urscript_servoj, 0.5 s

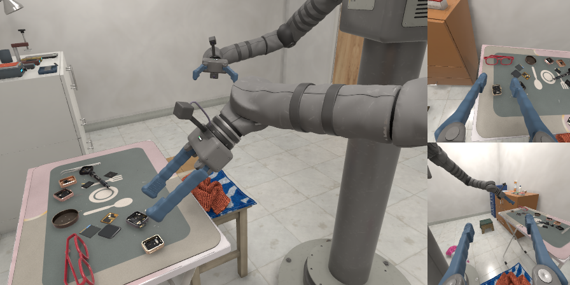R joints 33 44 -45 78 -63 87 -131, 504 -135 908, -9 99 -7, 99 10 13, 124. L joints 16 58 -39 110 163 75 55, 577 438 813, 73 31 -61, 39 -92 0, 58. Camera 417 857 1128, 10 -90 -43, -100 -8 -6
servoj([0.5831, 0.7642, -0.7939, 1.3635, -1.1052, 1.5181, -2.2828]) # right
rq_move(0) # right
servoj([0.2752, 1.0155, -0.6802, 1.9281, 2.8445, 1.3034, 0.9624]) # left
rq_move(136) # left

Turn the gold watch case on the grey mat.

servoj([0.1927, 0.6532, -0.2602, 1.7831, 2.8380, 1.5315, 0.4582]) # left
